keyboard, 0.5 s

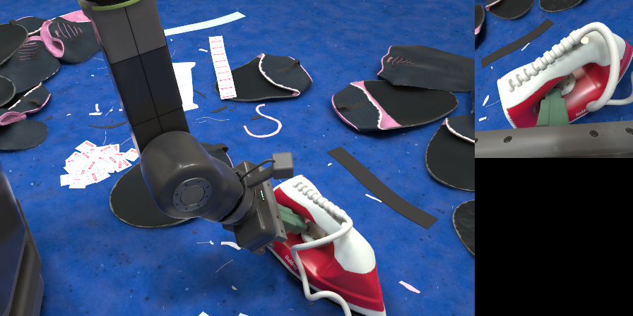R 85 528 471, 66 69 29, 20 21 -96, 0. Camera 597, 0 65 76, 100 0 0

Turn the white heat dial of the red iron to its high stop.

> f10 s6 e4
